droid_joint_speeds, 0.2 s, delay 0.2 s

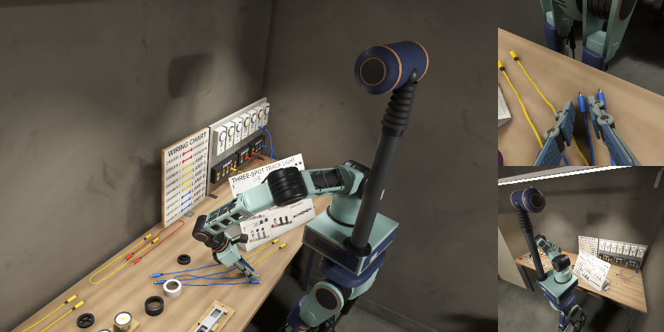R joints -85 73 -41 94 39 74 148, 220 269 24, -35 -53 -77, -84 54 0, 24. Torso joints 430. Base. Camera -408 1130 1036, 55 -69 -48, -74 -67 10

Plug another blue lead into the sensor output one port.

[0.00, 0.00, 0.00, 0.00, 0.00, 0.00, 0.00, 1.00, -0.001, 0.000, 0.000, 0.00]
